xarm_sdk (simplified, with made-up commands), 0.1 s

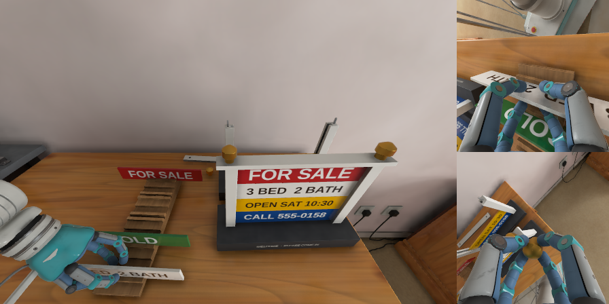R 456 -177 336, 44 11 -89, -81 -38 -44, 21, tips 0 -17 122, 17 0 123, 0 18 123, -17 0 123. L 160 295 50, 19 -47 -87, -89 28 -35, 28, tips 0 21 123, 21 0 123, 0 -21 123, -20 0 123. Base. Head 26 37. Camera 154 38 428, 72 35 -60, 44 -90 0
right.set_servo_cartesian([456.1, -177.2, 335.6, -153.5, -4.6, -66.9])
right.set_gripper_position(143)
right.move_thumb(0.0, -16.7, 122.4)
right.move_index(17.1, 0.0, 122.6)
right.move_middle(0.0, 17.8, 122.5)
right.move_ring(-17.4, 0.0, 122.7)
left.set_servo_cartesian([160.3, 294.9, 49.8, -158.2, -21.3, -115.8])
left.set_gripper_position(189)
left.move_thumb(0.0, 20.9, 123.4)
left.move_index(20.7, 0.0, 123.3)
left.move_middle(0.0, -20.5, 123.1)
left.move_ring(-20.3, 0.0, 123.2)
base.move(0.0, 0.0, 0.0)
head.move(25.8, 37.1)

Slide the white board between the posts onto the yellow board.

right.set_servo_cartesian([456.2, -177.1, 335.7, -153.5, -4.7, -66.9])
right.set_gripper_position(42)
right.move_thumb(0.0, -5.8, 116.6)
right.move_index(2.1, -3.0, 115.6)
right.move_middle(-2.0, 1.8, 115.5)
right.move_ring(-2.4, -3.0, 115.6)
left.set_servo_cartesian([162.1, 292.2, 44.7, -158.2, -21.3, -115.8])
left.move_index(20.6, 0.0, 123.4)
left.move_middle(0.0, -20.4, 123.1)
left.move_ring(-20.2, 0.0, 123.3)
